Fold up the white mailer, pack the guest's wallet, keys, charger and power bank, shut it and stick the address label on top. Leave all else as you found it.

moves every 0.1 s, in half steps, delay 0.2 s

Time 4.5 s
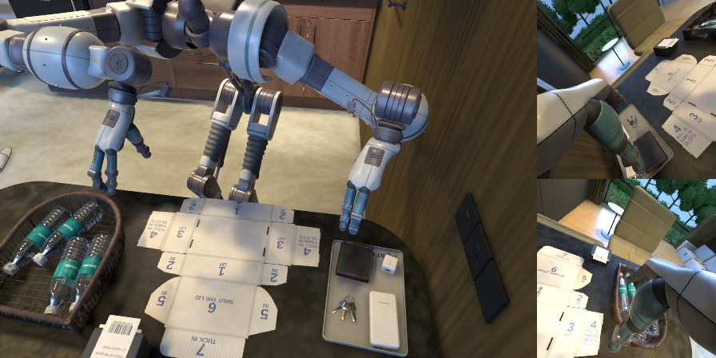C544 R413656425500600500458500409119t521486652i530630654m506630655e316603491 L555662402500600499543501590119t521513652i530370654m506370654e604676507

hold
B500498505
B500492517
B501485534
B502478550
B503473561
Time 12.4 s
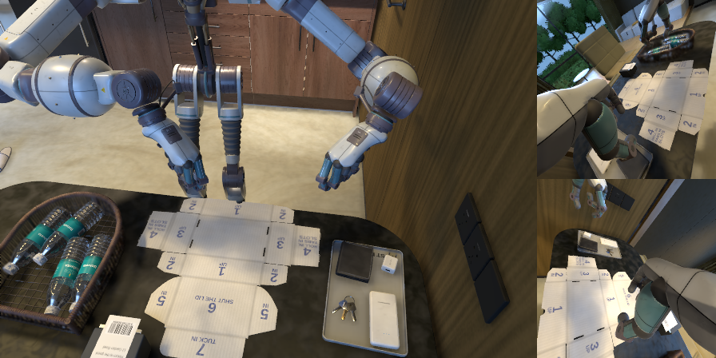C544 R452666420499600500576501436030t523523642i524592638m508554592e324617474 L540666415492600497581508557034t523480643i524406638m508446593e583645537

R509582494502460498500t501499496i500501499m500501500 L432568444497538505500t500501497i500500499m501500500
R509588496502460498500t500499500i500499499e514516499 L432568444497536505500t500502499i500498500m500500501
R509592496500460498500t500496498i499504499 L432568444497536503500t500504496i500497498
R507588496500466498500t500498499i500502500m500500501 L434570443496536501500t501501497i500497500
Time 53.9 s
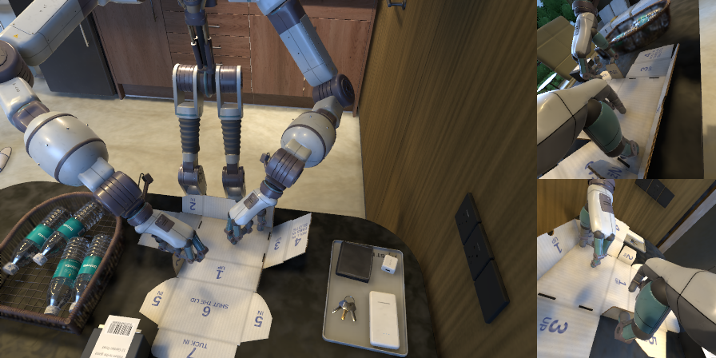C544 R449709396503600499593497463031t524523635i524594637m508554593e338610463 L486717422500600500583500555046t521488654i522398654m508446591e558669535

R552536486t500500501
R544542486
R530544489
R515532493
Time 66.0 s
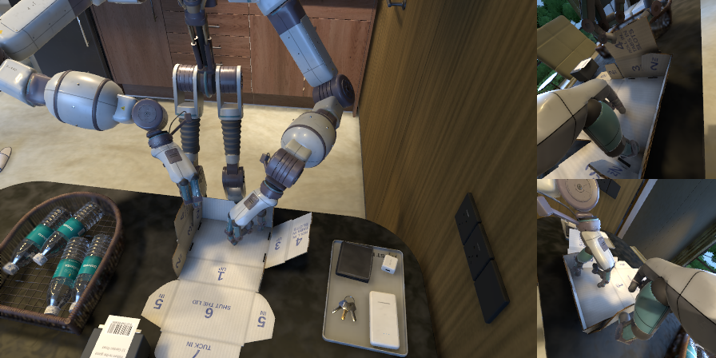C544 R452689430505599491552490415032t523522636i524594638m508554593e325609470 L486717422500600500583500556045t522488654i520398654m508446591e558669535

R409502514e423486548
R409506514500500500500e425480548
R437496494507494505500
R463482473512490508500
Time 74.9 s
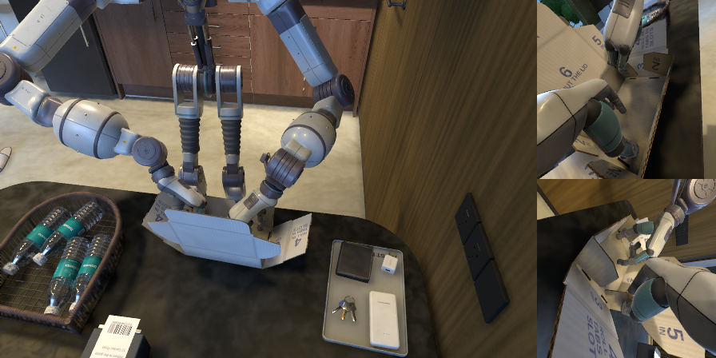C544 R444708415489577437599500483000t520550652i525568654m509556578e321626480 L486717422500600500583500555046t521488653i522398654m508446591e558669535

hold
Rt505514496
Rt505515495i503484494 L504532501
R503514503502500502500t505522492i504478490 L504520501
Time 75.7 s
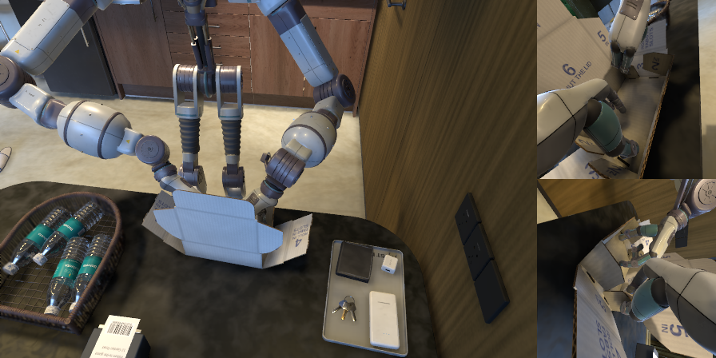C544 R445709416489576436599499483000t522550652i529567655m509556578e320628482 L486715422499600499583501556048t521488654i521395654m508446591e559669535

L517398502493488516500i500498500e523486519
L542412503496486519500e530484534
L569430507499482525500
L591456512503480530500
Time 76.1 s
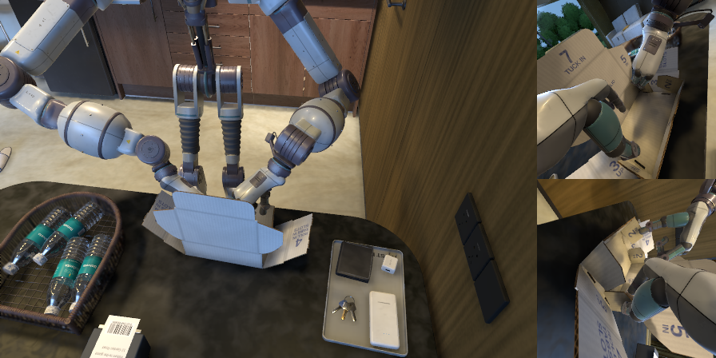C544 R445709416489576436599499483000t520550652i525567654m509556578e321628482 L491693422489599493577513562053t521492654i521392655m508446593e564665540

L604478517505480532500
Rt507522491i504477490 L610490516507480531500e518492572
L612496516507478531500e509498566
L613506509506482527500e504500552
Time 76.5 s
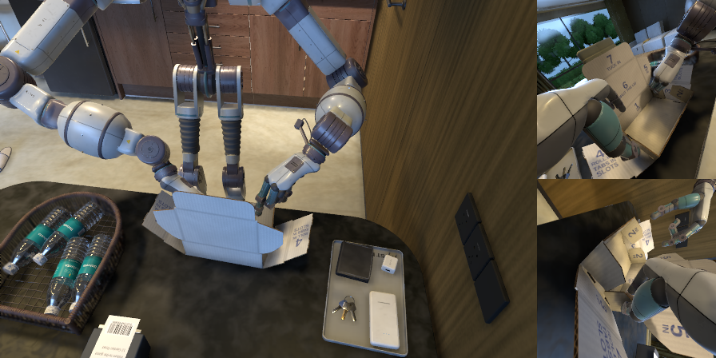C544 R445709416489576436599499483000t520550652i525567654m509556578e321628482 L510686425469595492563527573053t521492654i521392655m508446593e571662554

L612518505505486521500e502502534
L607530494503490514500
L598546488
L565536487
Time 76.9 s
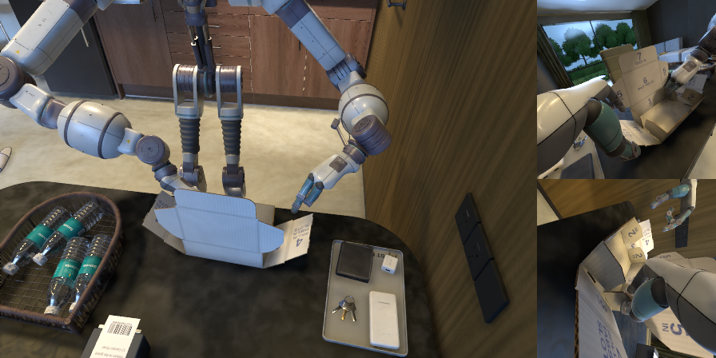C544 R445709417489576436599499483000t522550652i527567655m509556578e321628482 L533688426454589490550534580053t521492654i521392655m508446593e571662562

L527518494
L504506499
hold
Rt507522491i502476489
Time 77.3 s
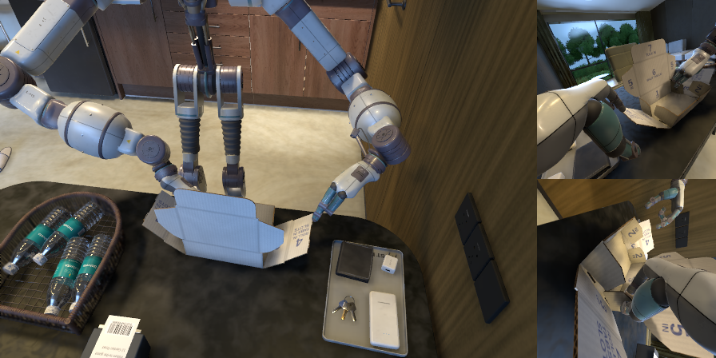C544 R445709416489576436599499483000t522550652i527567655m509556578e321628482 L541692425454588490549534580053t521492654i521392655m508446593e571662560

hold
hold
Ri504477490 L500502502
hold
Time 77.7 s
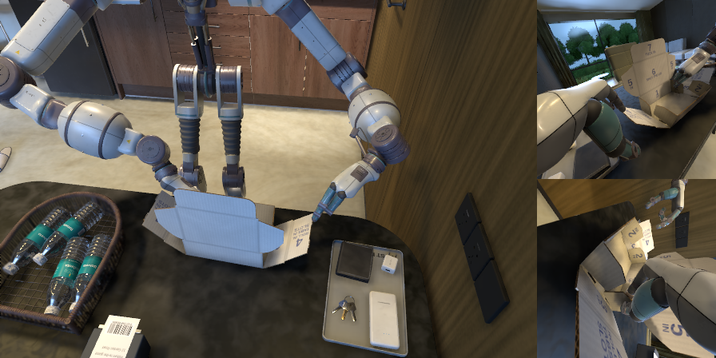C544 R445709417489576436599500483000t521550652i525567654m509556578e321628482 L541692425454589491550534580053t521492654i521392655m508446593e571662560

hold
hold
R499510496
hold
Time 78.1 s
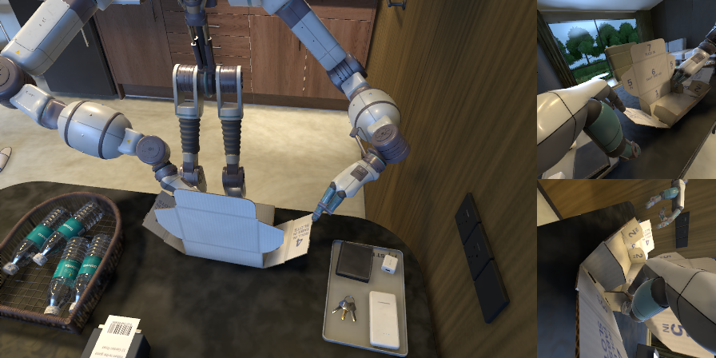C544 R445709417489576436599500483000t521550652i525567654m509556578e321628482 L541692425455589491550534580053t521492654i521392655m508446593e571662560

hold
hold
R497508497
hold
R499508496
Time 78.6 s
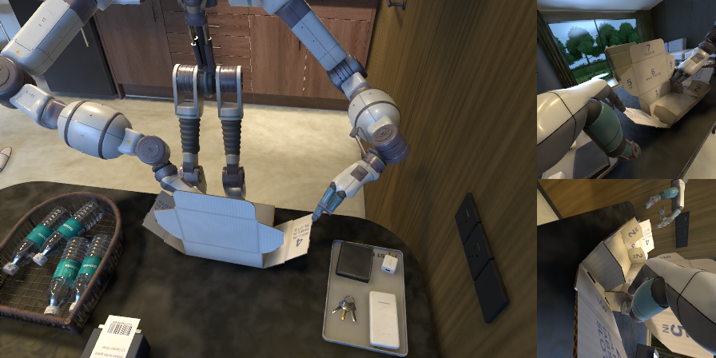C544 R445709416489576436599500483000t521550652i525567654m509556578e321628482 L541692425454589491550534580053t521492654i521392655m508446593e571662560

hold
hold
L514530499
L520556499500498500500
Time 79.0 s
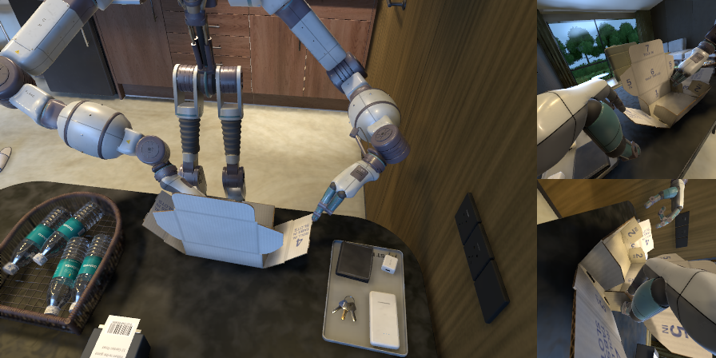C544 R445709416489577437599500483000t521550652i525567654m509556578e321627481 L541692425454589491550534580053t521492654i521392655m508446593e571662560

L499560504
Rt509523491 L469542509500496500500
L446516514495488495500
L435492519488480492500
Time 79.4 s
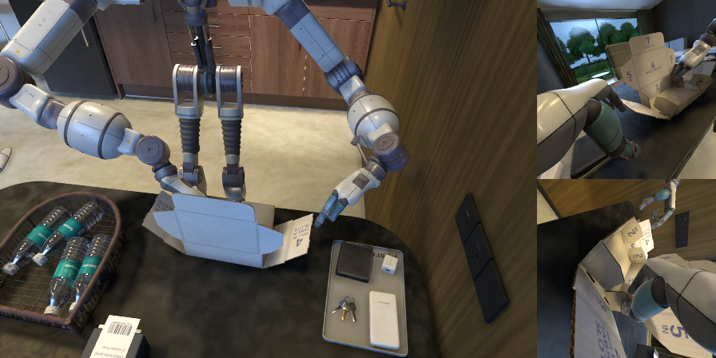C544 R445709416489577437599500483000t521550652i525567654m509556578e321627481 L542702426454588490549534580053t521492654i521392655m508446593e568665562

L431474522481474490500
R498510498 L431472522481472488500
L432482517481472488500e432536573
L434496515483470487500e406548564
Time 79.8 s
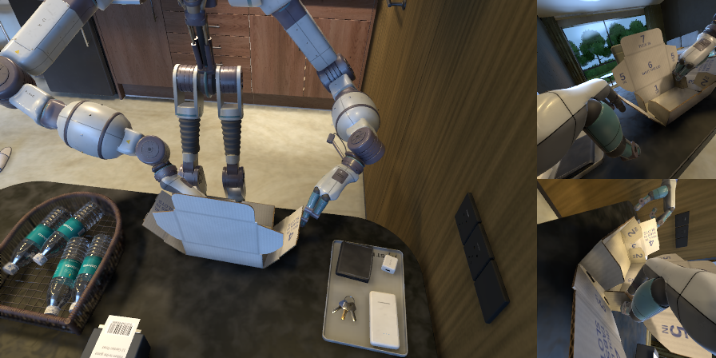C544 R445709416489577436599500483000t521550652i525567654m509556578e321627481 L529700429462589476538539584053t521492654i521392655m508446593e560670577

L432506515484470485500e378556560
L434508515484472485500e358558553
L440508514487476487500e356550543
L445510510490480490500t500499500e372536533
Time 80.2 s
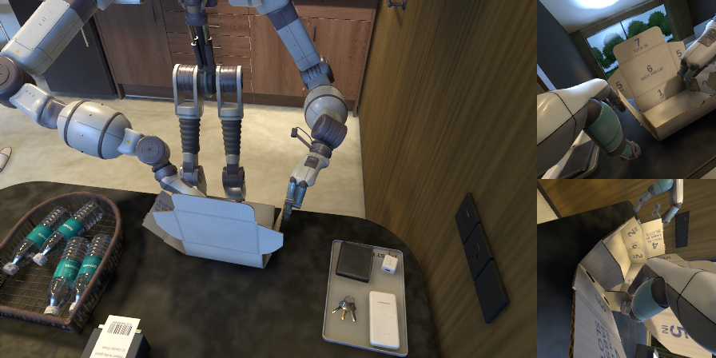C544 R445709416489577436599500483000t521550652i525567654m509556578e321627481 L514699432480588457522547585053t521492654i521392655m508446593e536681589

L456506506492486494500t500496500i500504500e423518524
L466508504493494495500t500492500i500508500e476502520
L478508501492504500500t500490500i500510500e523490511
L487510497492510502500t500500499i501501500e554482504
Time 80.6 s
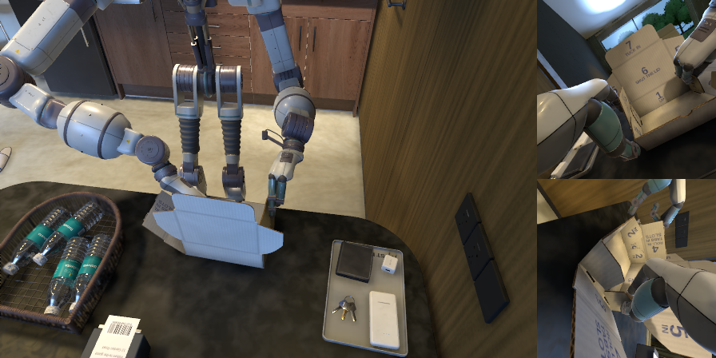C544 R445709416490577437599499483000t521550652i525567654m509556578e321627481 L505700434490586449516552584048t521489654i520395655m508446593e519685595

L491512496492514502500t500499500i501502500m500500497e573478498
L491512496492516502500t500498500i501502500m500501496
L490512494493518504500t500492500i501507500
L492510492493520504500i502507500m500500496
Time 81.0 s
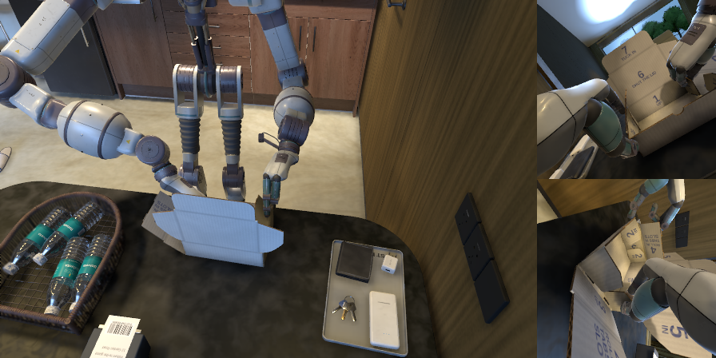C544 R445709416489576436599500483000t521550652i525567654m509556578e321627481 L503700433486582445521557580043t521486653i521399655m508446591e531681595

L494510491493522504500t501492499i502507499m500500496
L496512493495522503500i501506499m500500496
Lt501494500i501505500m500500496
Rt510523491 Li501505500
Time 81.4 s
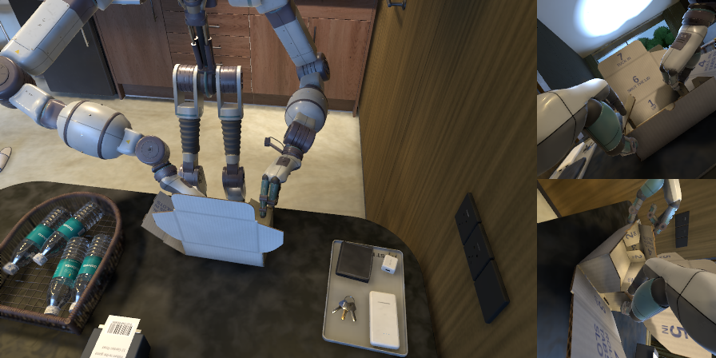C544 R445709416489576436599500483000t521550652i525567654m509556578e321627481 L501701432477578442530562573034t521480653i521404654m508446586e555671590

L498506498m500499497
L498506498500502500500m500499499
Lt501499500i501503500m500499501
Li500502500m500500503
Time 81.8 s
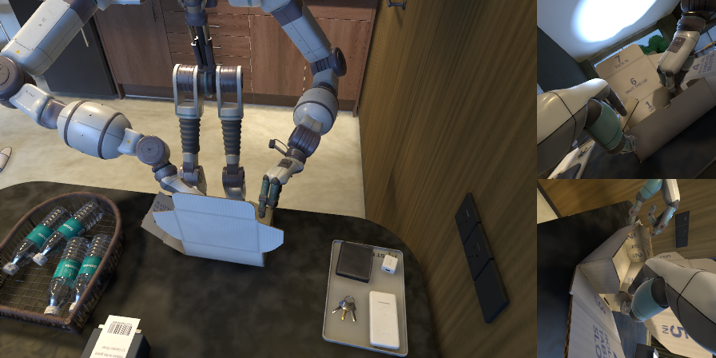C544 R445709416489576436599500483000t521550652i525567654m509556578e321628481 L501702432475578443532563571031t521477653i521406654m508446582e559668588

Lt501500500i500501500m500500504
Lm500500504
L499506494505508497500t500497500i500504500e526486478
L496510493511522493500t501495500i501506500m500500499e566458446
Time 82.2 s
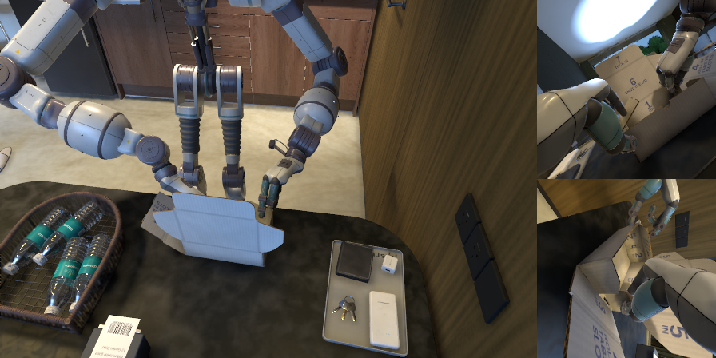C544 R445709416489576436599500483000t521550652i525567654m509556578e321628481 L501702432474578442532563571032t521478653i521406654m508445585e560668588

L496512493518530490500m500500497e591438422
L494514493522532487500t501494499i501506499m500500496e583438415
L495516495525528484500t500494499i501506499e560454419
L494512493527524482500m500500498
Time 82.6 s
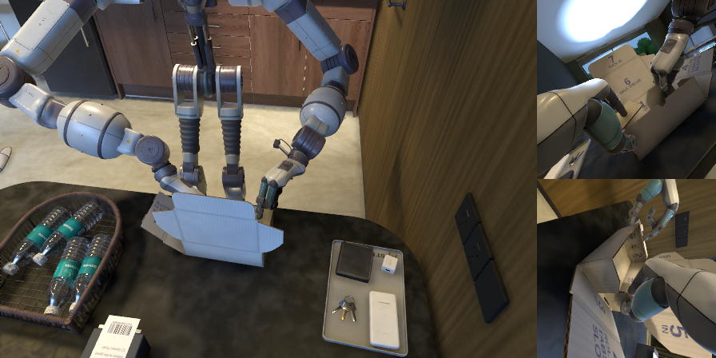C544 R445709416489576436599500483000t521550652i525567654m509556578e321627481 L500703431471584453546555570028t522475653i522408655m508445585e574658575

L494512493530518477500t499498500
L494508493529510473500i500501500
L494510493526504470500t500501500m500500502
L494512493525502468500t499500500m500500503
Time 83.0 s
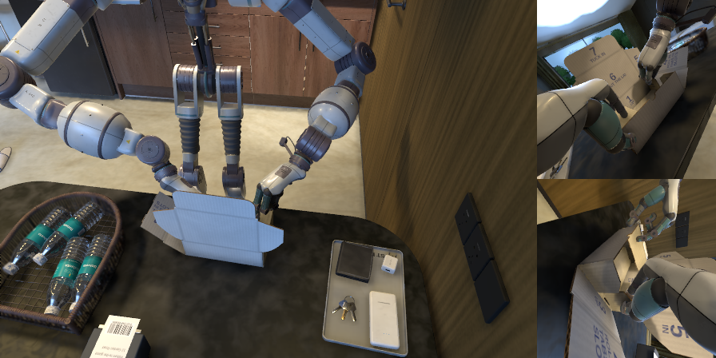C544 R445709416489576436599500483000t522550652i525567654m509556578e321628481 L499706431478594474563534570023t522472653i522412654m508445582e579655561

L496510493524500468500t500502500i500499500m500500504
L499506494521496467500t500504501i500497501m500499508
L499506494519494465500m500500507
L497504495516496470500i499497500m500500503
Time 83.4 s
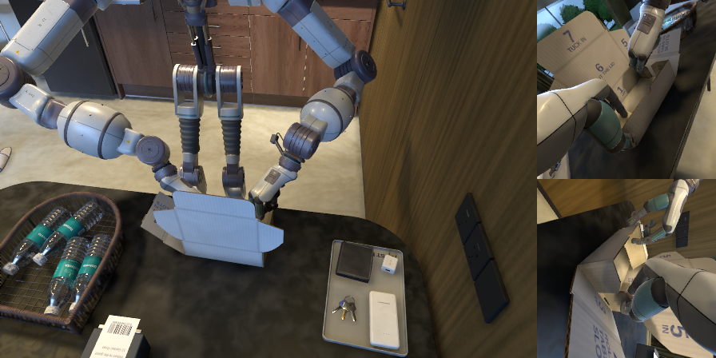C544 R445709416489576436599500483000t522550652i525567654m509556578e321628481 L498708431500600491568507573025t522473653i522410654m508445586e576657549

Li499499500m500500502
L502502498
hold
R502498500500500500500 L500500500m500500501
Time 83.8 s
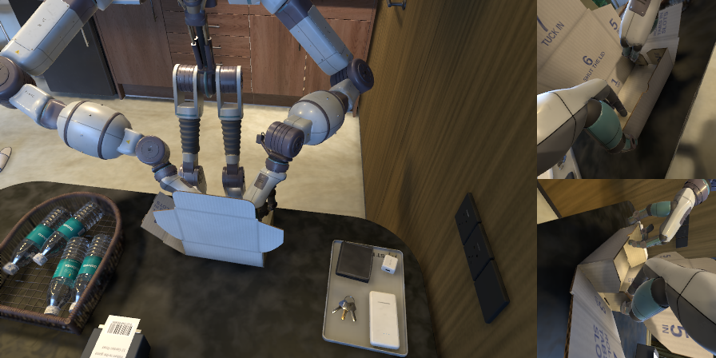C544 R445709416489577437599500483000t522550652i525567654m509556578e321628481 L499708430517599500565489575030t522476654i522407655m508445592e573659542

hold
Li500502500
R498502500
hold
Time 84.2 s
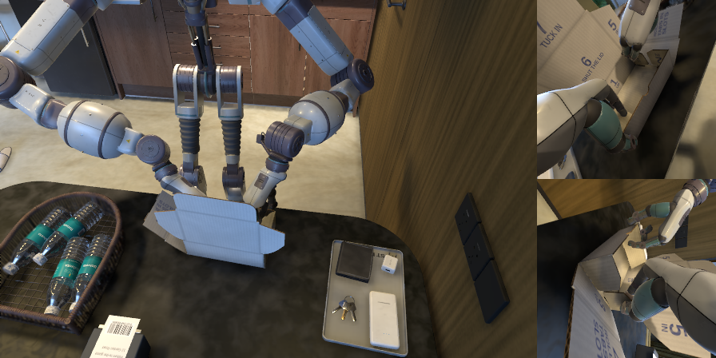C544 R445708416490577436599499483000t522550652i525567654m509556578e321628481 L499708430516599500566489575030t522476654i522407655m508445593e573659542

hold
L502504500503498495500i500502500
L502508500506496488500
L502508498512494479500
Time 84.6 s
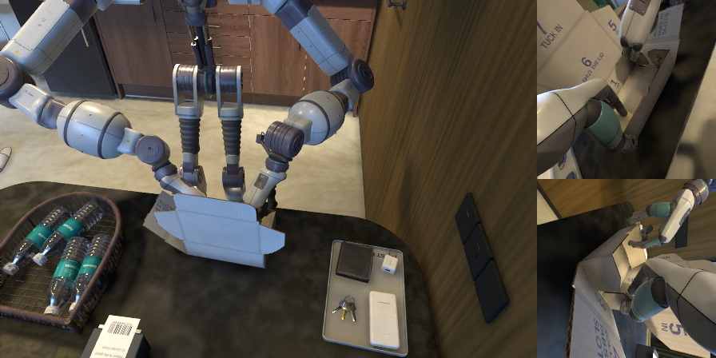C544 R445708416490577436599499483000t522550652i525567654m509556578e321627481 L499708430517599500565489575030t522476654i522407655m508445593e572659541

L501506496517490474500i500503500
L503504495516492478500i500503499
L505506497511496487500
L508506500502506502500
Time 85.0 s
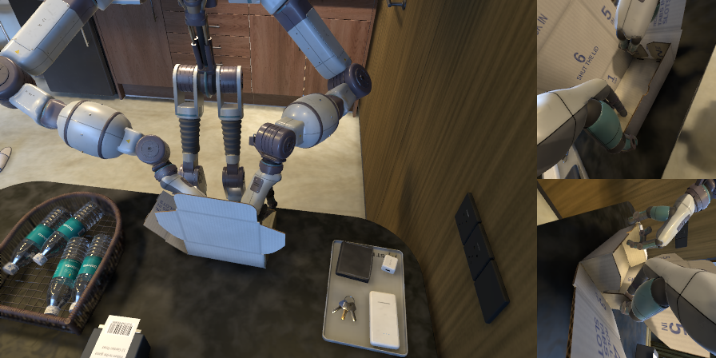C544 R445708416490577437599499483000t522550652i525567654m509556578e321628481 L500709430532594511558472576029t522476654i522408655m508445593e568661532

L511506502493518516500t500498500
L513508503495528522500t499494500i500504501
L512506499498532519500
L509506494502534516500t500494499
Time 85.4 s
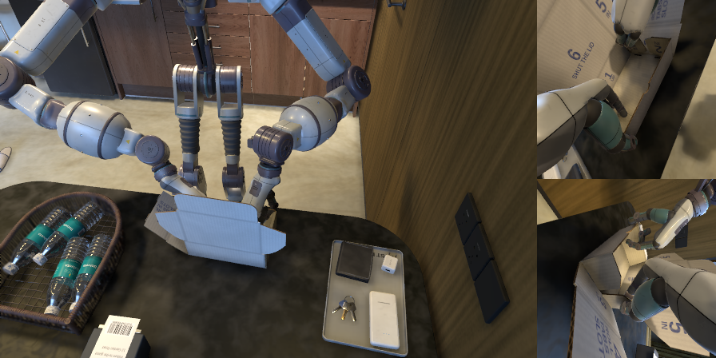C544 R445708416490577437599499483000t522549652i525566654m509556578e321628481 L501710430528596507566476572028t522475654i522409654m508445593e572658535

L508506490503536514500t500501500i501507500
L506506490508536506500i501508500
L502506489512536497500t500502500i501508499
L497506488515536493500t500497500i500504499
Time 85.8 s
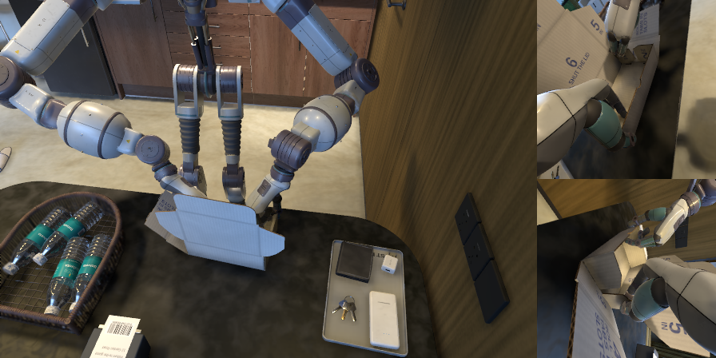C544 R445708416490577437599499483000t522549653i525566654m509556578e321628481 L502711429519598503584482552021t521471653i522414656m508445593e575653532

L497506488514534491500t501492499i501506498m500500497
L498506490510532490500t501491498i501506498m500501496
L497506495506528490500t500491498i501506498
L495506497504526491500i500504499m500500496
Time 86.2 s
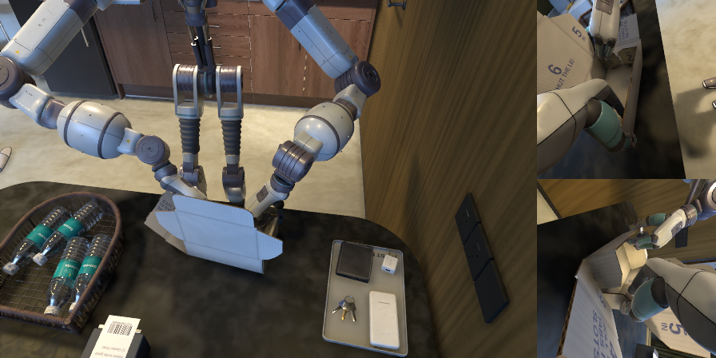C544 R445708416489577437599499483000t522549653i525566654m509556578e321628482 L503712427526596506593474527017t522470653i523420654m509445591e572652521

L497506497502524489500t498496500m500500496
L497508497502526489500m500500496
L497510497504526489500t497495499m500500496
L498510498502518491500m500500496
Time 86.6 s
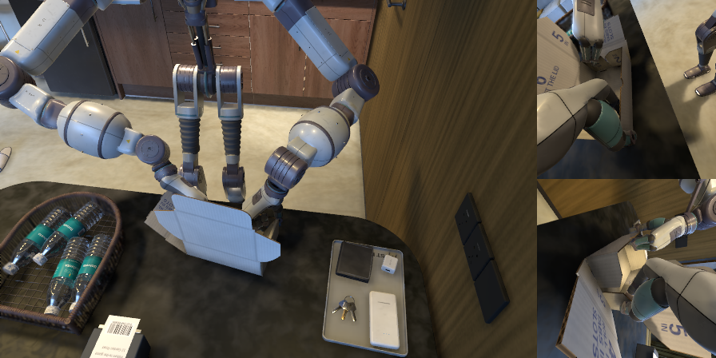C544 R445708416489577436599499483000t522549653i525566654m509556578e321628482 L502713426534594501594466507015t526469653i523422654m509446586e570651516

Lt494494499i500502500m500500496
hold
Lm500499500
hold
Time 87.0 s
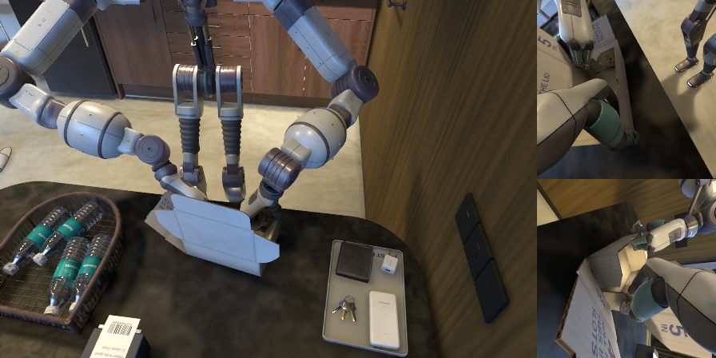C544 R445708416489577437599499483000t523549653i525566654m509556578e321628482 L502713425536593498593464502016t529470653i523421654m509446581e569651514

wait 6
Lm500500501
Lm500501503
Lm500501505
hold
Lm500500503
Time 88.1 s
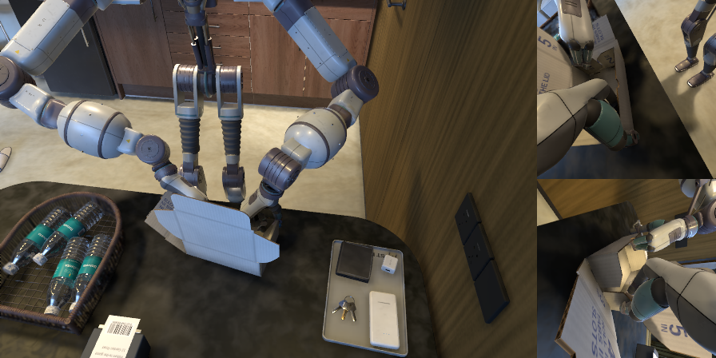C544 R445708416489577437599499483000t523549653i525566654m509556578e321628482 L502713425536593498593464502016t529470654i523421654m509446584e569651514

hold
Lm500500502
hold
hold
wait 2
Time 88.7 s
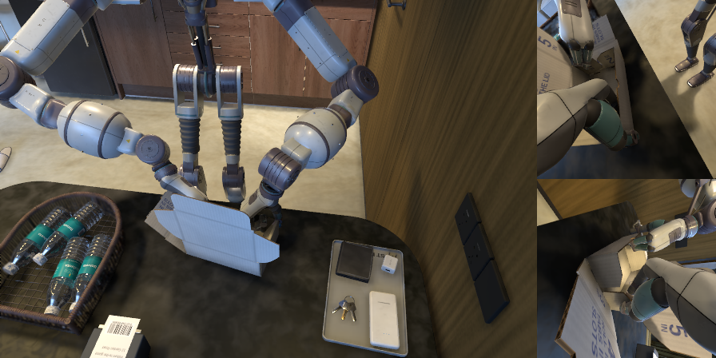C544 R445708416489577436599499483000t523549653i525566654m509556578e321628482 L502713425536593498593464502016t529470654i523421654m509446589e569651514

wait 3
L500506502504504501500
L500506502505504505500
L502504502504504507500
L502504502504504509500
L502502502504502509500
L502502502504502509500
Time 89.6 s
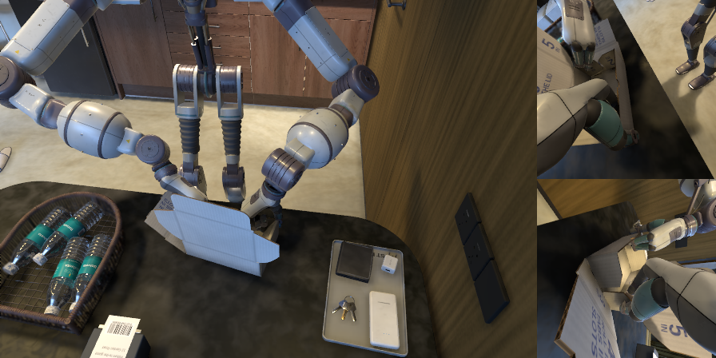C544 R445708416489577436599499483000t523549653i525566654m509556578e321628482 L502713425531595498595469501015t529468653i523420654m509446589e570650516

Lt494495499i501505499
hold
Lt494494499i501508499m500500499
hold
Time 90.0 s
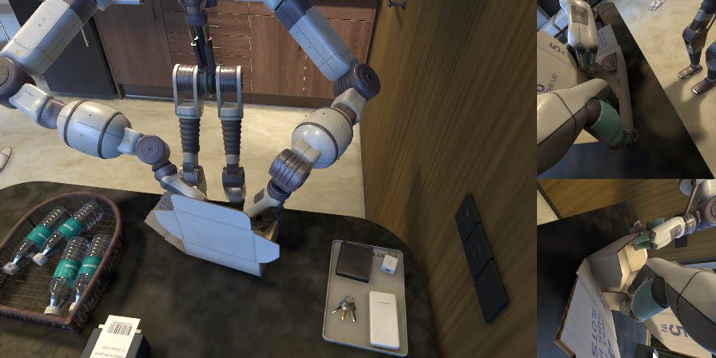C544 R445708416489577436599499483000t523549653i525566654m509556578e320628482 L502713425527596499596473501013t528466653i523420654m509446589e571650517

L498506500503504495500t494492498i501510498
L496510501503504487500t494490498i502512497m500499499
L494514501502502483500
L495514503502502483500t494489497i502513496m500500499
L498514502t493493498i501507498
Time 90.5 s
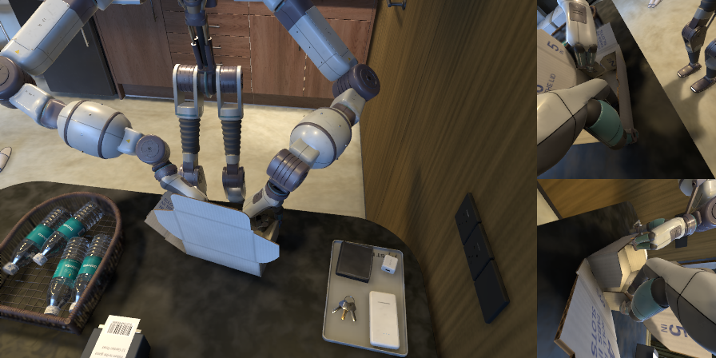C544 R445708416489576436599499483000t523549653i525566654m509556578e321628482 L502713425531595499595469501012t529466653i523421655m509446587e570651515

Lt492499500i500502500
L503510503505504497500t491498500m500500501
hold
hold
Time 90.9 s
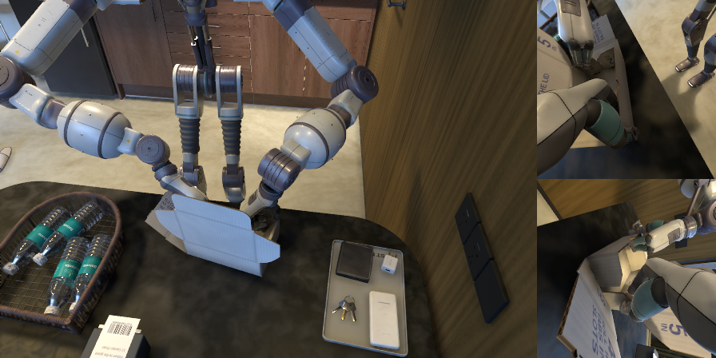C544 R445708416490577436599499483000t523549653i525566654m509556578e321628482 L501713425536593498593464502008t531464653i524425654m509446586e569651514

hold
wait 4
L502516502
L502522502
L502526502
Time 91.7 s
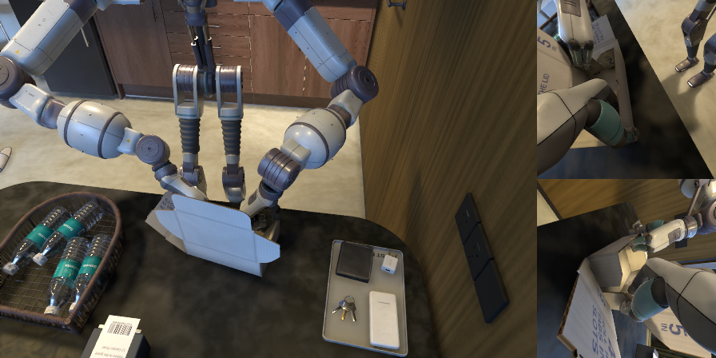C544 R445708416490577437599499483000t523549653i525566654m509556578e321628482 L501713425536593498593464501009t531465653i524425654m509446587e569651514

L502530502
L502534502
L502532500
L502526500
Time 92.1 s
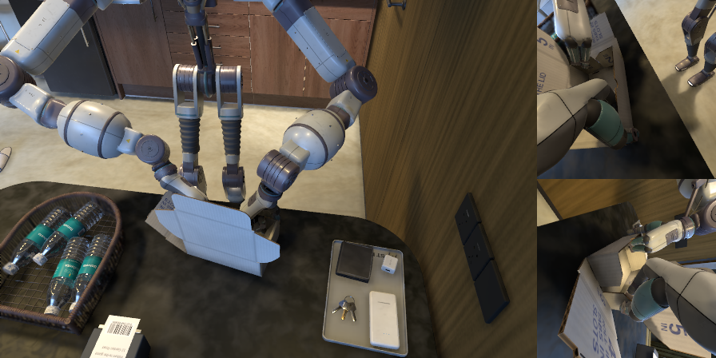C544 R445708417490577436599499483000t523549653i525566654m509556578e321628482 L501716425537593498593463502011t531466653i524425654m509446587e568651514

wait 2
L504526501
L504528501
L504530499
L504532499
hold
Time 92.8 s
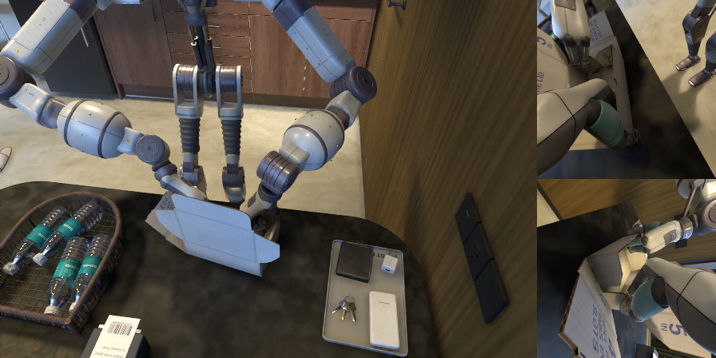C544 R445708417490576436599499483000t523549653i525566654m509556578e321628482 L501716425536593497593464502011t531468653i524427653m509446587e568652514

L506530501
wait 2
L506518501m500500501
L506508501
L504496501507504496500t491492498
